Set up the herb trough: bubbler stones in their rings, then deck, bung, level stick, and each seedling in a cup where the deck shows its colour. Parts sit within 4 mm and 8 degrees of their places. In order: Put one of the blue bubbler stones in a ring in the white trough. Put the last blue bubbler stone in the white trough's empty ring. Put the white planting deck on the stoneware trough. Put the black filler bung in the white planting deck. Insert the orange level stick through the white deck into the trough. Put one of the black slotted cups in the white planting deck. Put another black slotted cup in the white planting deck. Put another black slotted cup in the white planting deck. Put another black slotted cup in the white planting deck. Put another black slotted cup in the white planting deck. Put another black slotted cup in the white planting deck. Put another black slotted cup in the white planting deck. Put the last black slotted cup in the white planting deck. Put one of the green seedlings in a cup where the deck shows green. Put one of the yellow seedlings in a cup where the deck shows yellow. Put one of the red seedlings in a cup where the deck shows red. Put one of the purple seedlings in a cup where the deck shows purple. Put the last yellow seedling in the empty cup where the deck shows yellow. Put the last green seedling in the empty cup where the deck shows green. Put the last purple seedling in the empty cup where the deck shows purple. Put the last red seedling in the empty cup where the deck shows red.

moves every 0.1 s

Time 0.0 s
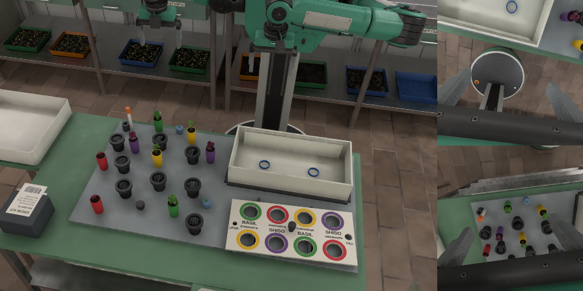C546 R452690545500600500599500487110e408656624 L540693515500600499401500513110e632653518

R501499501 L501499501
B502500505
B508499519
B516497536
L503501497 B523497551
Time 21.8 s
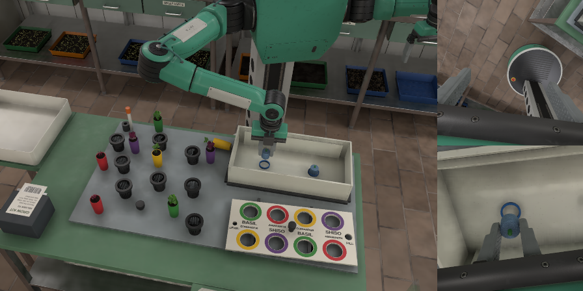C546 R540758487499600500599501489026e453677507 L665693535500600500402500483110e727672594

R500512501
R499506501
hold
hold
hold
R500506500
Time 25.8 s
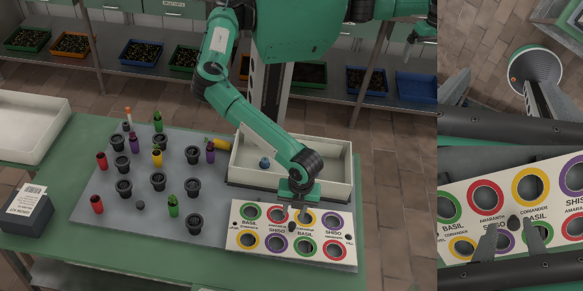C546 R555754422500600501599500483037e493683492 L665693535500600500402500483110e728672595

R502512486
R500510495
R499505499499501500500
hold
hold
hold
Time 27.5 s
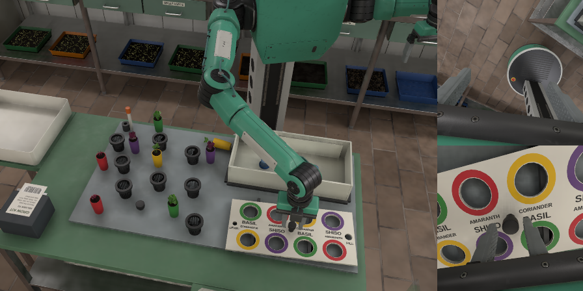C546 R555763420500600500598500482037e498689492 L665693535500600500402500483110e728672595

R499510502
R499506501
R499502501
R499500501
R499499501500500500463
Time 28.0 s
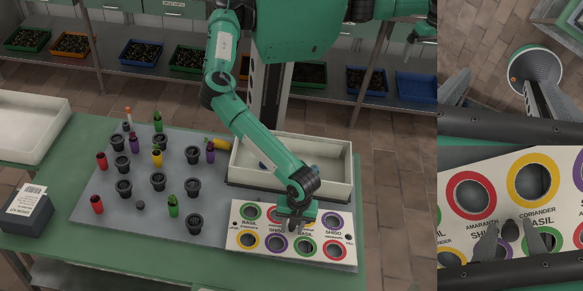C546 R555767420500600500598500482037e498691492 L665693535500600500402500483110e728672595

R499499501
hold
hold
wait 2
R499487501
R499473502500501500500e499485500
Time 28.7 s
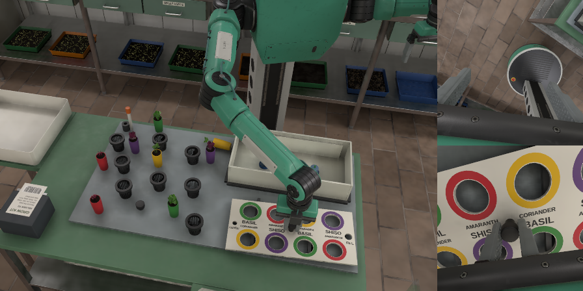C546 R555765420499600500598501482023e498690492 L665693535500600500402500483110e728672595

R499459505500505499500e495476500
R499454510500510500500
R500459512500514500500
R500470514500517500500
R500480513500518500500
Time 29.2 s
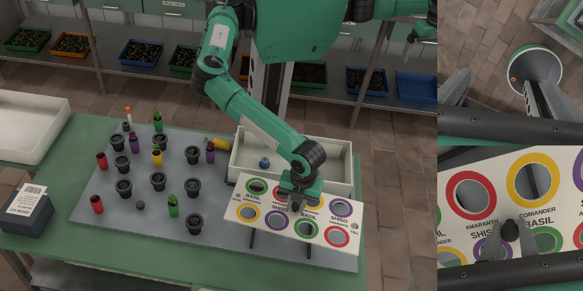C546 R555745424500600500592500461023e492678492 L665693535500600500402500483110e728672595

R500485513500518500500
R500490514500518500500
R500491515500519500500
R500493514500518500500
R500496514500518500500
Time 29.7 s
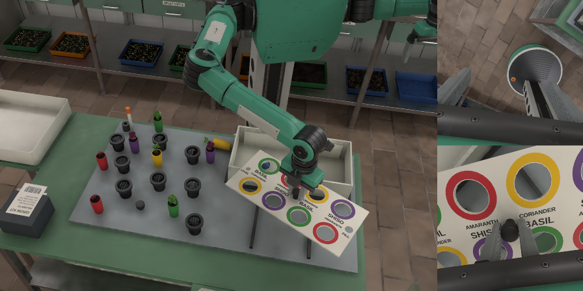C546 R556740431499600500572500431023e487673494 L665693535500600500402500483110e728672595

R500497514500518500500
R500497514500518500500
R500498514500518499500
R500499514500518499500
R500499514500518500500
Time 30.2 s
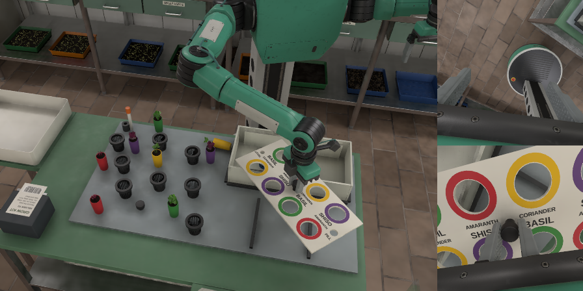C546 R557740438500600500543500410023e483672495 L665693535500600500402500483110e728672595

R501499514500518500500
R501499514500518500500
R500499513500518500500e499495501
R499499513500518500500
R500498514501518500500
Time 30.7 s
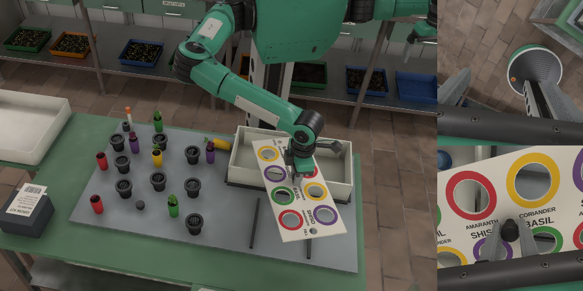C546 R557740445500600499509499400023e480669496 L665693535500600500402500483110e728672595

R500498514501518500500
R500499514500518500500
R500499514500518500500
R500498513500518500500
R500498513500518500500
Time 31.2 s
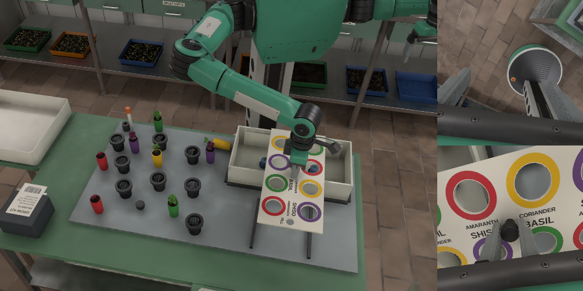C546 R558740452500600500473500404023e478668497 L665693535500600500402500483110e728672595

R500499514500518500500
R500499514500518500500
R501499514500518500500
R501499514500518500500
R500498514500518500500e500494501
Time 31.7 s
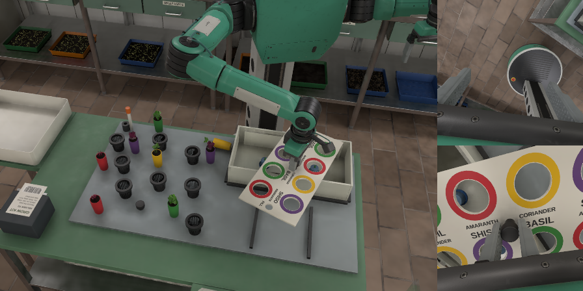C546 R559740460500600500440500420023e476666498 L665693535500600500402500483110e728672595

R500498514500518500500
R500498514500518500500
R500499513500518500500
R500499513500518500500
R500499514500518500500
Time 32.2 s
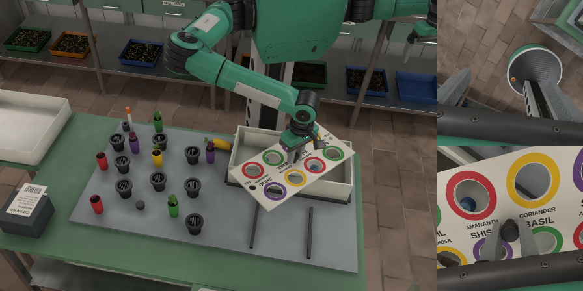C546 R559741467500600500416500446023e474663499 L665693535500600500402500483110e728672595

R500499514500519500500
R500498514500519500500
R500498513500518500500
R500499513500518500500
R500500514500518501500
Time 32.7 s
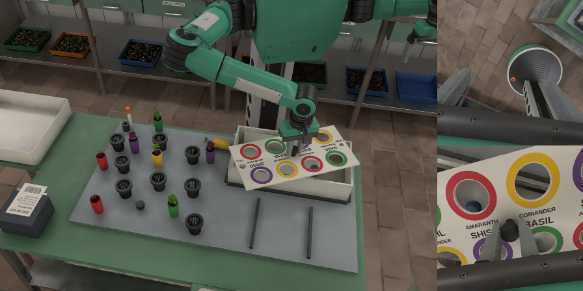C546 R560741474500600500402500480023e473662500 L665693535500600500402500483110e728672595

R501500514500518501500e502493501
R501500514500518500500
R500501514500518500500
R500503513500517500500
R500507510500513500500
